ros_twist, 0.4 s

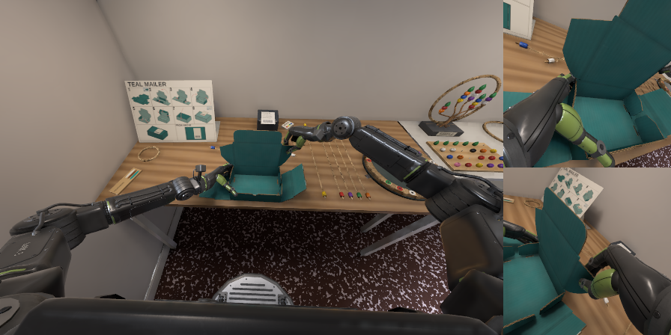R 583 -122 953, -4 34 -94, 79 59 18, 0, tips 17 40 123, 24 53 126, 6 49 124, -10 43 55, -22 42 50. L 505 75 846, 1 -87 -49, -99 -6 10, 96, tips 26 36 108, 20 -127 110, 4 -126 112, -12 -127 109, -28 -117 93. Base. Head 2 50. Camera 99 3 1418, 64 2 -77, 4 -100 0

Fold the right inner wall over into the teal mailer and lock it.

right_twist: {linear: {x: -0.015, y: -0.004, z: 0.002}, angular: {x: -0.03, y: 0.20, z: -0.56}}
right_gripper: {position: 0.001}
right_thumb: {thumb_x: 0.003, thumb_y: -0.082, thumb_z: 0.038}
right_index: {index_x: 0.012, index_y: 0.055, index_z: 0.022}
right_middle: {middle_x: 0.005, middle_y: 0.043, middle_z: 0.022}
right_ring: {ring_x: 0.000, ring_y: 0.000, ring_z: 0.000}
right_little: {little_x: 0.000, little_y: 0.000, little_z: 0.000}
left_twist: {linear: {x: 0.000, y: 0.000, z: 0.000}, angular: {x: 0.00, y: 0.00, z: 0.00}}
left_gripper: {position: 0.096}
left_thumb: {thumb_x: 0.000, thumb_y: 0.000, thumb_z: 0.000}
left_index: {index_x: 0.000, index_y: 0.000, index_z: 0.000}
left_middle: {middle_x: 0.000, middle_y: 0.000, middle_z: 0.000}
left_ring: {ring_x: 0.000, ring_y: 0.000, ring_z: 0.000}
left_little: {little_x: 0.000, little_y: 0.000, little_z: 0.000}
cmd_vel: {linear: {x: 0.000, y: 0.000}, angular: {z: 0.000}}
head: {pan: 0.00, tilt: 0.00}
